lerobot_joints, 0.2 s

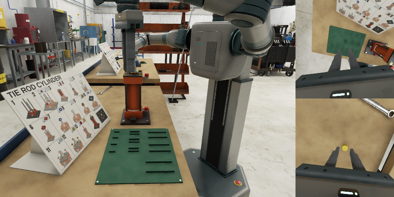R joints 107 94 -119 133 -100 82 -110, 351 -479 58, 0 0 -100, -50 -87 0, 43. L joints 107 29 -89 77 -78 102 -138, 683 183 319, 0 0 -100, -15 -99 0, 25. Torso joints 636. Base. Camera 962 745 430, -50 -80 -33, -85 53 1
{"right_j1.pos": 107.1, "right_j2.pos": 93.9, "right_j3.pos": -119.3, "right_j4.pos": 133.4, "right_j5.pos": -99.5, "right_j6.pos": 81.9, "right_j7.pos": -109.6, "right_grip.pos": 33, "left_j1.pos": 106.8, "left_j2.pos": 28.5, "left_j3.pos": -88.5, "left_j4.pos": 77.4, "left_j5.pos": -77.8, "left_j6.pos": 102.2, "left_j7.pos": -138.2, "left_grip.pos": 20, "t1.pos": 635.7, "forward.pos": 0.0, "left.pos": 0.0, "turn_left.pos": 0.0}

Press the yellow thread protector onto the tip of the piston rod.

{"right_j1.pos": 105.9, "right_j2.pos": 93.5, "right_j3.pos": -120.6, "right_j4.pos": 133.1, "right_j5.pos": -101.1, "right_j6.pos": 79.9, "right_j7.pos": -109.3, "right_grip.pos": 33, "left_j1.pos": 106.8, "left_j2.pos": 28.5, "left_j3.pos": -88.6, "left_j4.pos": 77.4, "left_j5.pos": -77.8, "left_j6.pos": 102.2, "left_j7.pos": -138.2, "left_grip.pos": 20, "t1.pos": 635.6, "forward.pos": 0.3, "left.pos": 0.1, "turn_left.pos": 0.0}
